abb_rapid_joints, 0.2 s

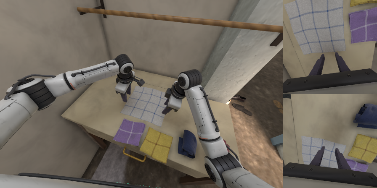R joints 29 2 -22 100 17 -113 -47, 491 -94 861, 18 14 -97, -96 25 -14, 46. L joints 69 24 -77 82 60 -90 -49, 552 137 861, 16 9 -98, -96 25 -13, 46. Torso joints 390. Base. Head 6 49. Camera 148 8 1356, 66 7 -75, 10 -100 0
T_ROB_R: MoveAbsJ [29.1,1.7,-22.0,100.2,17.4,-113.1,-47.3], vmax, fine, tool0;
T_ROB_R: g_MoveTo 45.8;
T_ROB_L: MoveAbsJ [69.2,23.9,-76.9,81.6,59.9,-90.4,-49.2], vmax, fine, tool0;
T_ROB_L: g_MoveTo 45.8;
Set_torso [389.7];
Set_base [0.0,0.0,0.0];
Set_head [5.7,48.7];

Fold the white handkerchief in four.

T_ROB_R: MoveAbsJ [36.1,0.3,-22.8,87.6,17.1,-113.4,-48.3], vmax, fine, tool0;
T_ROB_R: g_MoveTo 48.8;
T_ROB_L: MoveAbsJ [70.1,18.8,-75.5,68.3,63.6,-88.7,-57.6], vmax, fine, tool0;
T_ROB_L: g_MoveTo 48.8;
